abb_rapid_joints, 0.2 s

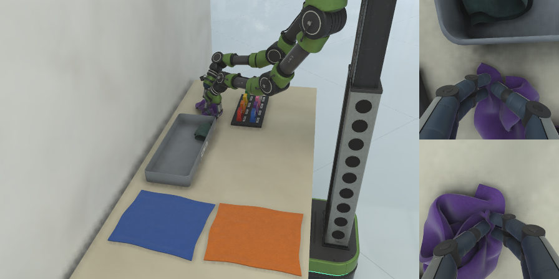R joints 16 25 55 46 -72 94, 636 -286 26, 5 8 -100, -52 -85 -9, 0, tips 0 -7 147, 12 9 148, -12 9 148. L joints -39 29 50 -28 -46 -135, 575 -130 23, 1 0 -100, 99 -13 1, 1, tips 0 11 146, 12 -6 148, -12 -7 148. Torso joints 718. Base. Camera 108 1622 1080, 23 -80 -55, -97 -25 -4
T_ROB_R: MoveAbsJ [15.6,25.4,54.9,46.0,-71.8,94.0], vmax, fine, tool0;
T_ROB_R: g_MoveTo 0.0;
T_ROB_R: Set_thumb [0.0,-7.2,147.1];
T_ROB_R: Set_index [11.5,8.7,147.8];
T_ROB_R: Set_middle [-11.5,8.7,147.7];
T_ROB_L: MoveAbsJ [-38.9,28.6,50.4,-27.8,-46.3,-134.9], vmax, fine, tool0;
T_ROB_L: g_MoveTo 0.6;
T_ROB_L: Set_thumb [0.0,10.9,145.7];
T_ROB_L: Set_index [11.5,-6.2,147.9];
T_ROB_L: Set_middle [-11.5,-7.3,147.8];
Set_torso [717.9];
Set_base [0.0,0.0,0.0];

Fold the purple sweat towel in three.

T_ROB_R: MoveAbsJ [15.6,25.3,55.3,45.9,-71.9,94.4], vmax, fine, tool0;
T_ROB_R: Set_thumb [0.0,11.3,138.2];
T_ROB_R: Set_index [11.5,-5.3,141.9];
T_ROB_R: Set_middle [-11.5,-4.4,141.8];
T_ROB_L: MoveAbsJ [-38.9,28.5,50.3,-27.7,-46.4,-135.0], vmax, fine, tool0;
T_ROB_L: g_MoveTo 0.0;
T_ROB_L: Set_thumb [0.0,-4.7,138.8];
T_ROB_L: Set_index [11.5,5.7,142.0];
T_ROB_L: Set_middle [-11.5,5.8,141.9];
Set_base [0.1,-0.1,0.0];
